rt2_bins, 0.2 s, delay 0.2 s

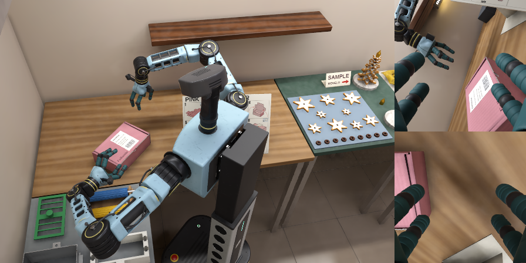R 531 -155 178, 10 1 -99, 6 -100 0, 70, tips 19 -43 131, 19 43 131, -19 43 131, -19 -43 131. L 365 191 198, 6 -100 0, -43 -2 -90, 70, tips 18 43 131, 19 -43 131, -19 -43 131, -19 43 131. Base. Camera -394 762 1351, 37 -57 -73, -82 -57 3

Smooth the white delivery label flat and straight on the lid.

1 128 128 128 128 128 128 93 128 128 128 128 128 128 128 128 128 128 128 128 128 128 128 128 128 128 94 128 128 128 128 128 128 128 128 128 128 128 128 128 128 128
